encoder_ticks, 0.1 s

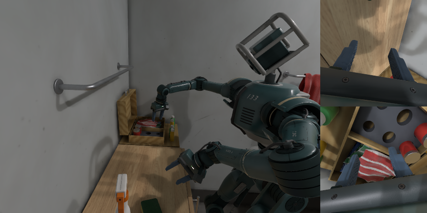R joints 89 63 -94 96 76 -84 84, 502 -385 134, 15 -17 -97, 77 64 1, 54. L joints 97 57 -126 135 18 -50 -4, 432 152 100, 66 -30 -69, 63 -29 72, 58. Torso joints 393. Base. Camera 513 781 585, -2 -95 -30, -100 1 3
3066,2766,980,3141,2916,1095,3008,54,3150,2694,612,3581,2254,1479,1999,58,393,0,0,2048

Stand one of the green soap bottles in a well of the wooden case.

3061,2804,987,3203,2921,1067,3094,54,3150,2694,612,3581,2255,1479,1999,58,393,0,0,2048
